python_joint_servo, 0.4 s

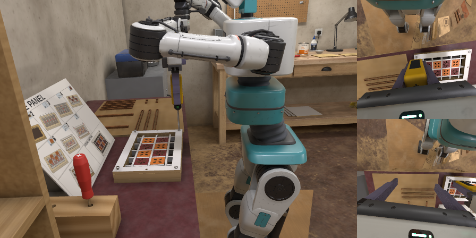R joints 134 54 -100 124 -54 98 -110, 310 -208 281, 0 0 -100, 0 100 0, 128. L joints 100 20 -85 117 103 -94 105, 321 29 167, -1 0 -100, -13 99 0, 42. Torso joints 386. Base. Camera 189 989 450, 13 -93 -35, -99 -12 -5
right.servo_j([2.347, 0.943, -1.739, 2.160, -0.937, 1.708, -1.918])
right.gripper.move(0.128)
left.servo_j([1.741, 0.344, -1.476, 2.040, 1.790, -1.635, 1.840])
left.gripper.move(0.042)
torso.move(0.386)
base.move(0.000, 0.000, 0.000)

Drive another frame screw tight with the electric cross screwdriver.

right.servo_j([2.347, 0.942, -1.739, 2.161, -0.937, 1.707, -1.917])
left.servo_j([1.756, 0.352, -1.462, 2.029, 1.811, -1.643, 1.886])
left.gripper.move(0.032)
base.move(0.000, 0.000, 0.001)
